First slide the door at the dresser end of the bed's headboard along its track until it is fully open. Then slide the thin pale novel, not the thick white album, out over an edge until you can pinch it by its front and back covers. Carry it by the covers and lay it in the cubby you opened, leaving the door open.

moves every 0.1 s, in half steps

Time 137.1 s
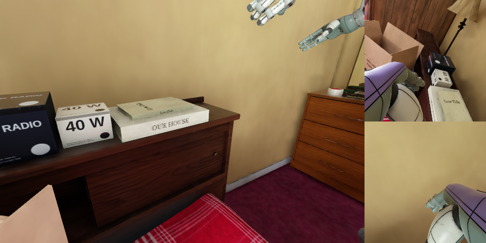C520 R630482442420560511516504599096t515488623i521606624m504606625r487607622e723487442 L544475349454560565575487565096t515512623i521394624m504394625r487393622e589478268

Lm500501500r500501500
L495508504495508506500t500497501i500502501
L488522514484520519500t500492502i500504501m500502500r500503500
L482536522476532530500t500498500i500501500m500501500r500503500
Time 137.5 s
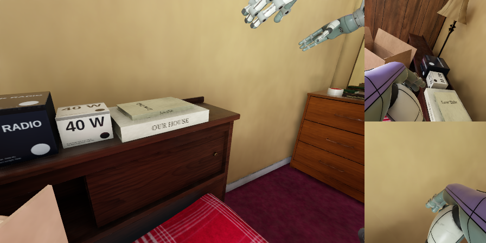C520 R630482442420560511516504599096t515488623i521606624m504606625r487607622e723487442 L542478351455561565582499557096t515507624i521397625m504395625r487395622e587481268

L476544528469542538500t500490502i500506501m500506500r500504500
L477548531466548544500t500501500i500502500m500503500r500502500e498562474
L481550533466548545500t500499500m500501500
L486546531467548546500t500501499i500501500m500503500r500503500
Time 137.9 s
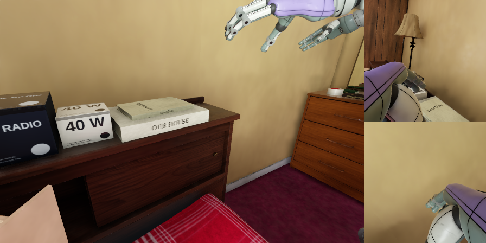C520 R630482442420560510516504599096t515488623i521606624m504606625r487607622e723487442 L538488358458564564590538522092t515506625i521400625m504398625r487398622e586493263

L489544530467548546500t500496501i500503501m500502500r500506500
L493544526467548546500t500499500i500503500r500502500
L498542521469546547500t500497500m500501500r500504500
L504542518470544550500t500488501i500506501m500504500r500503500
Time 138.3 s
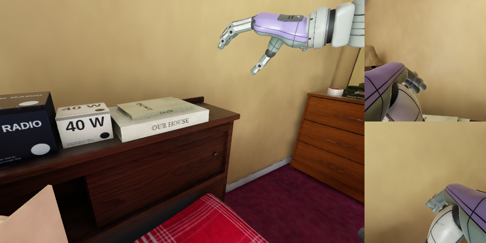C520 R630482442420560510516504599096t515488623i521606624m504606625r487607622e723487442 L537498364457564564571568479085t515502625i521403625m504401625r487403622e592498257

L508544515469544552500t500500499i500501500m500503500r500503500
L511544514468542549500t500498499i500504500m500505500r500504500
L513548514467542551500t500501499i500501499m500505500r500504500
L514552512466542550500t500497499i500503499m500505500r500505500
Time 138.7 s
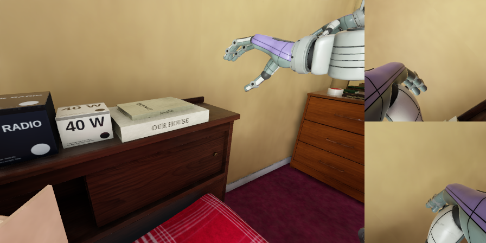C520 R630482442420560510516504599096t515488623i521606624m504606625r487607622e723487442 L539508367453562563530578445076t515498624i521408626m504407625r488408622e596500254

L515556510466540550500t500499500i500501500m500501500
L515562510463540551500t500488500i500506500m500503500r500504500
L515564510463538551500t500497500i500504500m500503500
L515570510461538550500t500496500i500505500m500505500r500504500
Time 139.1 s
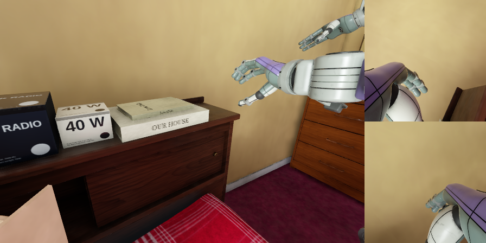C520 R630482442420560511516504599096t515488623i521606624m504606625r487607622e723487442 L542521369447560560482562423065t515491624i521413625m504410625r488412622e594500255

L515570510462538548500t499500500i500503500m500505500r500503500
L512574511460538547500t500497500i500505500m500505500r500504500
L512578513457538548500t500499500i500501500m500501500r500504500
L512580513456538547500t501489500i500506500m500502500r500504500
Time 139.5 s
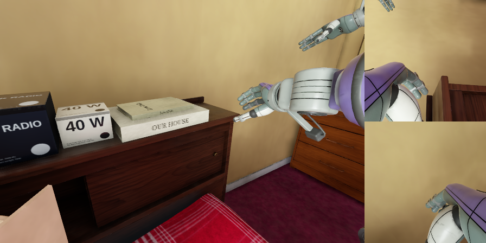C520 R630482442420560511516504599096t515488623i521606624m504606625r487607622e723487442 L545537372443558558443523421060t515490624i521416625m504415625r488417622e589495260

L512578513457540545500t500498500i500503500m500503500
L510580512457540545500t500496500i500505500m500505500r500504500
L507578513457538545500t499499500i500503500m500505500r500504500
L509576514458538542500m500505500r500503500
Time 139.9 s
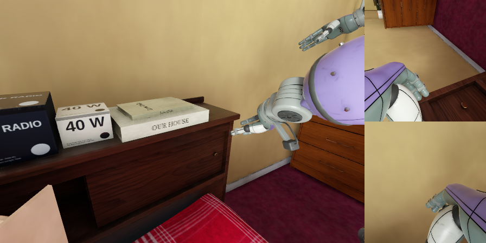C520 R630482442420560511516504599096t515488623i521606624m504606625r487607622e723487442 L547554374440556557422476441050t515485624i521421625m504420625r488421622e580486272

L507568513462534539500t500494500i500503500m500501500e463456577
L503564511463532537500t500499500i500501500m500502500
L503562511464532535500
L504560513465532534500t500502500
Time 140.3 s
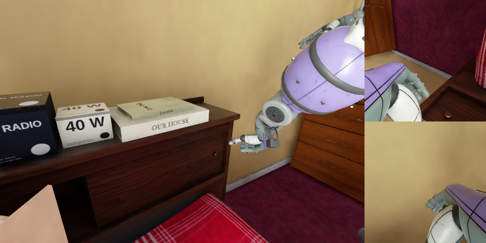C520 R630482442420560511516504599096t515488623i521606624m504606625r487607622e723487442 L547568377439554557423443472046t515483624i521423625m504422625r488422622e572475291

L503562515464534535500
L504564518461534536500
L506558519466532532500
L505542516475524523500e512500621
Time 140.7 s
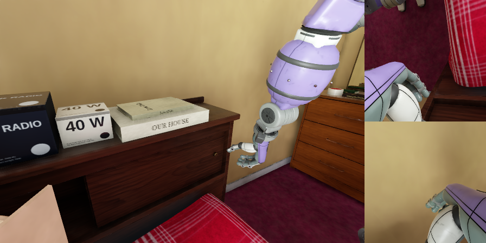C520 R630482442420560511516504599096t515488623i521606624m504606625r487607622e723487442 L548580381439554558438422507046t515484624i521423625m504422625r488422622e573464331

L501528512483516516500e499514554
L498522508486514513500e491518522
L500524509486514515500e488522519
L501524512486514515500e488522519
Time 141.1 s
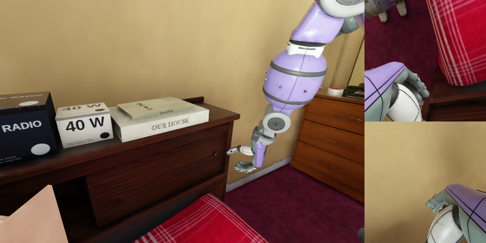C520 R630482442420560511516504599096t515488623i521606624m504606625r487607622e723487442 L548585384439553559448417521047t515484624i521423625m504422625r488422622e572468339

L501528512483516516500e489526526
L499532515480520521500e488532532
L500528513482518518500e489530526
L500514504e495514513
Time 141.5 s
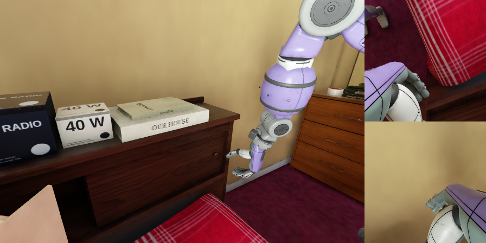C520 R630482442420560511516504599096t515488623i521606624m504606625r487607622e723487442 L548591387440553560462415537047t515484624i521423625m504422625r488422622e569474345

L500502500497502501500e499502502
hold
hold
hold
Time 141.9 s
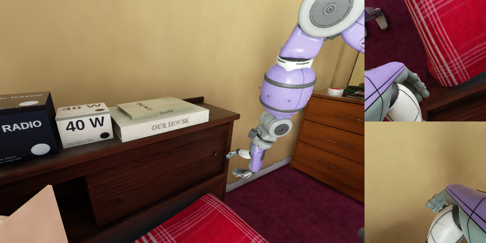C520 R630482442420560511516504599096t515488623i521606624m504606625r487607622e723487442 L548591387440553560462415538047t515484624i521423625m504422625r488422622e569475345

L493500505495500497500e500500500
L487498516488502492500e501500503
L485496521488504489500e502500505
L484496523488504487500e500502504
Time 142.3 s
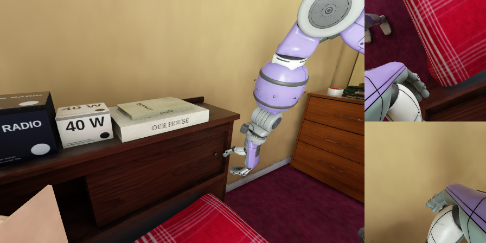C520 R630482442420560511516504599096t515488623i521606624m504606625r487607622e723487442 L545591390444561556458421544047t515484624i521423625m504422625r488422622e570475346

L482498522490504488500e496508500
L478498520490506488500e481522481
L475498510489504490500e466534456
L469500491e466534444
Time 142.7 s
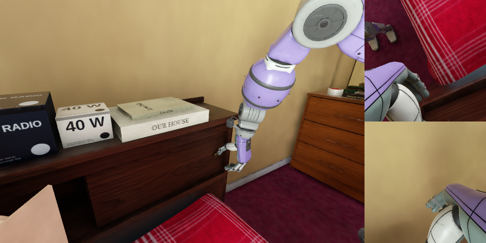C520 R630482442420560511516504599096t515488623i521606624m504606625r487607622e723487442 L541591392451569553453428551046t514484624i521423625m504422625r488422622e566479342

L456500473e469532433
L438500459502496501500e470538422
L424502450504492502500t503501500
L417502446504492505500t504501500
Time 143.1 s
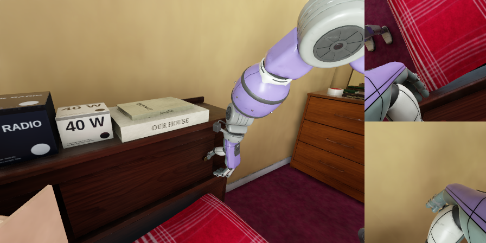C520 R630482442420560510516504599096t515488623i521606624m504606625r487607622e723487442 L527591383449568552452427548046t512484624i521423625m504422625r488422622e560487326

L416502446504492505500t504501500
L416502446503492504500t505501500
L412502444503492504500e493532456
L414502445504492505500e496528464
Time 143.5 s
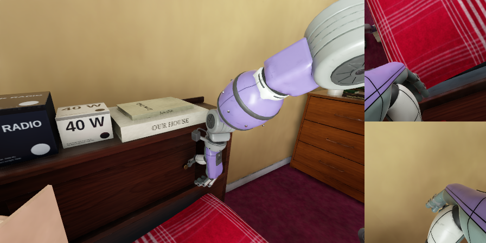C520 R630482442420560510516504599096t515488623i521606624m504606625r487607622e723487442 L509591372444565551452424544047t514484624i521423625m504422625r488422622e558494315

L417502446504492505500t505501501
L423502449503492504500
L436502458501494503500
L456500473501496503500
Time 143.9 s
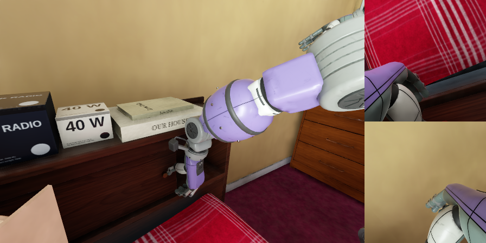C520 R630482442420560510516504599096t515488623i521606624m504606625r487607622e723487442 L494591362441563550452423541047t516485625i521423625m504422625r488422622e557501309

L471500483
L478500486
L483500489t503501500
hold
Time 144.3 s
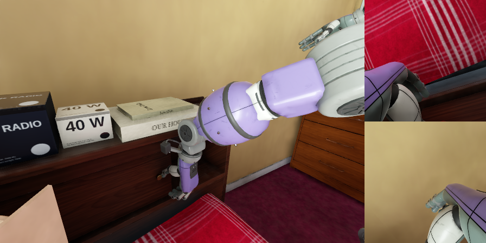C520 R630482442420560511516504599096t515488623i521606624m504606625r487607622e723487442 L490591359440563550452422540046t513483624i521423625m504422625r488422622e556503309

Lt505501500
Lt506502500
Lt507502500
L505496491
L521488472499498502500t508502500
L532482460498500504500e518484438
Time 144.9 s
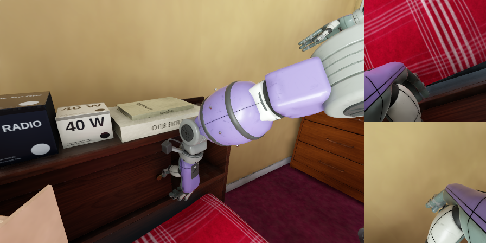C520 R630482442420560510516504599096t515488623i521606624m504606625r487607622e723487442 L491590357439562549453422541048t515486624i521423625m504422625r488422622e557502304

L532476460497508510500e521470446
L524470465494512517500t497499500e524444467
L521466464492514520500t495499500e523432485
L515456463493516528500
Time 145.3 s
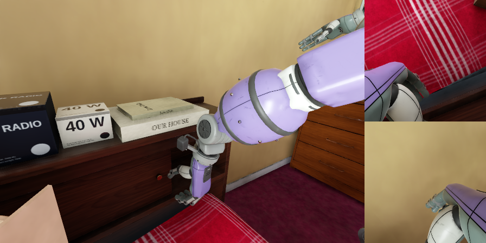C520 R630482442420560510516504599096t515488623i521606624m504606625r487607622e723487442 L497583349437557552465419547047t517485624i521423625m504422625r488422622e562492296

L508444466497524537500
L506434476500528540500
L505428489503530538500
L501424498507532539500
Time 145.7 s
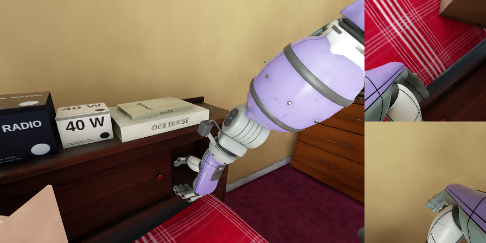C520 R630482442420560510516504599096t515488623i521606624m504606625r487607622e723487442 L498569344434539565499414551047t515484624i521423625m504422625r488422622e570477294

L498416508507534544500
L498404517507538548500
L498394521508536551500
L500388522507536553500e542542423
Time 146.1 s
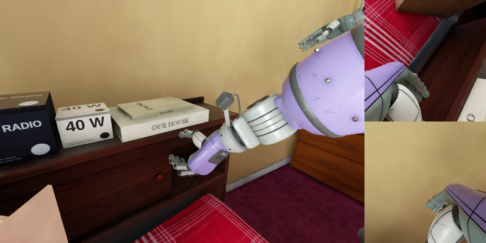C520 R630482442420560510516504599096t515488623i521606624m504606625r487607622e723487442 L498548347445514582540418541047t515484624i521423625m504422625r488422622e579481276

L502384523506536555500
L503382524503534555500
L500384527499532555500
L495382531493530557500
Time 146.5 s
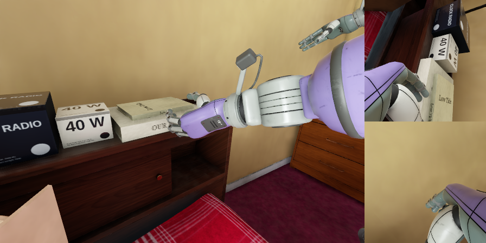C520 R630482442420560510516504599096t515488623i521606624m504606625r487607622e723487442 L500522353466495594577441525047t515484624i521423625m504422625r488422622e585489265

L479392541483528554500
L461408550472524546500
L454440555466518532500
L455474558464510518500
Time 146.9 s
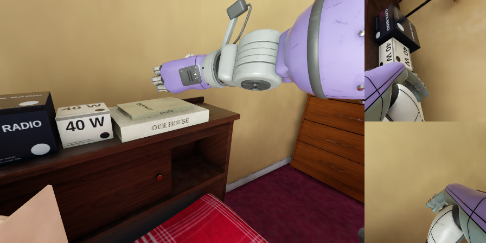C520 R630482442420560511516504599096t515488623i521606624m504606625r487607622e723487442 L494503363485505599595474516047t515484624i521423625m504422625r488422622e580485272

L458496555464506509500
L458504560462504503500
L459518567462504499500
L462530575459504497500
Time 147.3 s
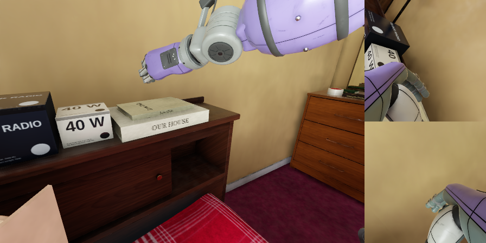C520 R630482442420560511516504599096t515488623i521606624m504606625r487607622e723487442 L485505376489531594597482517047t515484624i521423625m504422625r488422622e574472293

L463538585457504496500e473472637
L465546603457506496500e470496651
L471550604464508500500
L478546604475512505500
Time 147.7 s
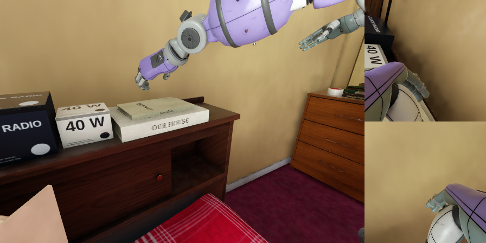C520 R630482442420560511516504599096t515488623i521606624m504606625r487607622e723487442 L478515395495558581598486517047t515484624i521423625m504422625r488422622e568470322

L485534587486512509500
L487528570495510511500
L491520547498506508500
L495510522
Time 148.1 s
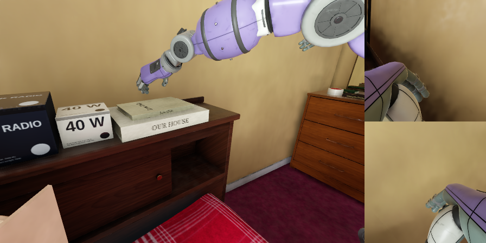C520 R630482442420560511516504599096t515488623i521606624m504606625r487607622e723487442 L475521410497564577599493510047t515484624i521423625m504422625r488422622e564479335

hold
hold
hold
L501520503500502500500
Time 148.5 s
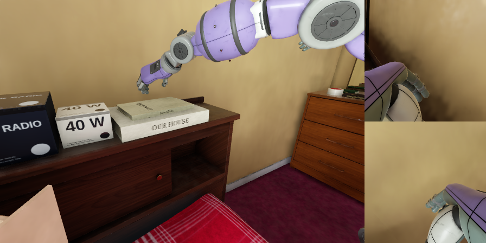C520 R630482442420560511516504599096t515488623i521606624m504606625r487607622e723487442 L475521411497563577599493510047t515484624i521423625m504422625r488422622e564480335

L504536505
L508538497
L512526490502502501500
L516512477
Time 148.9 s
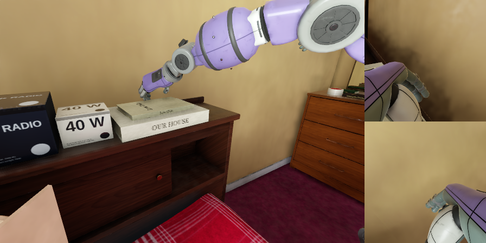C520 R630482442420560510516504599096t515488623i521606624m504606625r487607622e723487442 L477528410497563578599493509047t515484624i521423625m504422625r488422622e563481333

L522504466500500500500
L528502458
L530500455
L530502455
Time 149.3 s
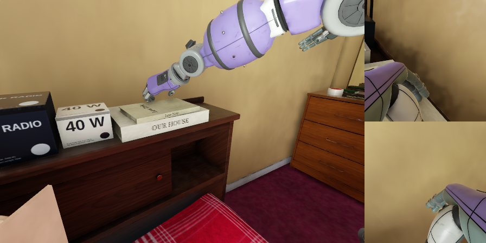C520 R630482442420560510516504599096t515488623i521606624m504606625r487607622e723487442 L482529402497563578599494509047t515484624i521423625m504422625r488421622e565474324

L530502455
L529502456
L524502463
L514502478r499501500
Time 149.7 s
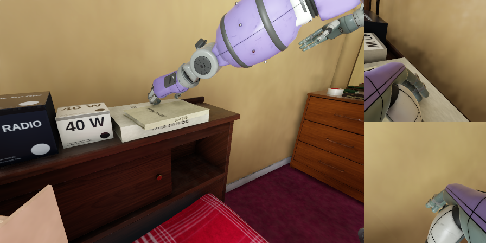C520 R630482442420560510516504599096t515488623i521606624m504606625r487607622e723487442 L488529393497563578599494509047t515484624i521423625m504422625r488421622e569470315

hold
hold
L500500500
L500496500
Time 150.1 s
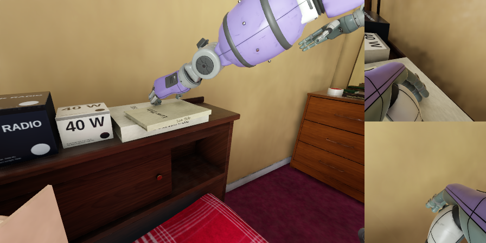C520 R630482442420560511516504599096t515488623i521606624m504606625r487607622e723487442 L489529392497563577599494509047t515484624i521423625m504422625r488422622e569469314

L499474497502498496500
L503450490505494494500
L516448456518484482500
L528464422530472468500
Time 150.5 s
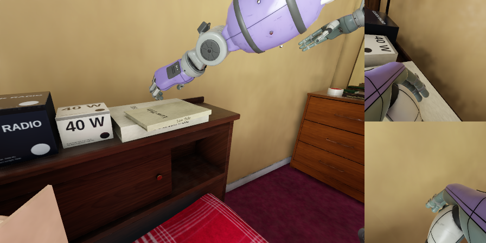C520 R630482442420560510516504599096t515488623i521606624m504606625r487607622e723487442 L491520386496556583597483516047t515484624i521423625m504422625r487422622e573465311

L534478403535466462500
L535482401536466460500r501500500
L537490406535466457500e551482432
L535496410535464457500t500499500e551484441
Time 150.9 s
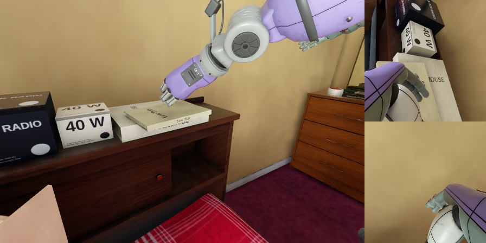C520 R630482442420560510516504599096t515488623i521606624m504606625r487607622e723487442 L498516365487535593580449530047t515484624i521423625m504422625r488422622e583460294

L533504423537466458500m500501500e543492448
L528514436537466458500t500498500i500501500m500502500r500501500e534498456
L526526448537466458500t500496500i500503500m500501500
L524534458534466459500t500498500i500502500m500502500r500502500
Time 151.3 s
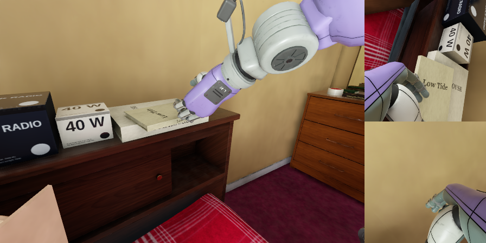C520 R630482442420560510516504599096t515488623i521606624m504606625r487607622e723487442 L504519352470514594552420529043t515482624i521424625m504424625r488423622e591460284

L522538466534464459500t500497500i500502500
L519540472536464460500t500493499i500504499m500503499r500503500
L511548483536466460500t500499500i500501500m500501500
L502552496533470463500t500494499i500504499m500502499r500504500
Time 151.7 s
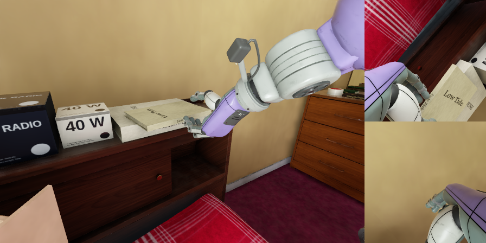C520 R630482442420560510516504599096t515488623i521606624m504606625r487607622e723487442 L506528347449502586520403515037t515478624i521427625m504426625r488426622e592463278

L494552512527474469500t499501501i500501501m500501501r500502500
L490544520522478475500t500498500i500501500m500501500
L493526514512488486500t500490498i500505499m500503499
Lt500499500i500501500m500501500
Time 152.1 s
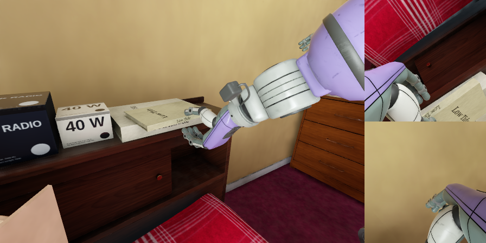C520 R630482442420560511516504599096t515488623i521606624m504606625r487607622e723487442 L504535350438500579504400503028t515472623i521431625m504428624r488428622e586469278

Lt500503500i500499500m500501500
Lt500507501m500500501
L496500503t500503501i500500501m500502501r500502500
L488500514t500497500i500502500m499500500
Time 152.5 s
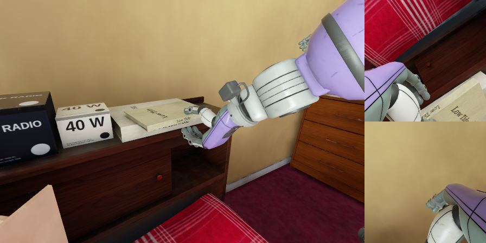C520 R630482442420560511516504599096t515488623i521606624m504606625r487607622e723487442 L504535350438500579504400503034t515477624i521429626m504429626r488428622e586469278

L479502528t500499500i500501500m500502500
L473502536t500497500i500502500r499502500
L472500537t500494499i500504499m500503499r499502500
L476500535t499500500i500501500m500501500r500502500
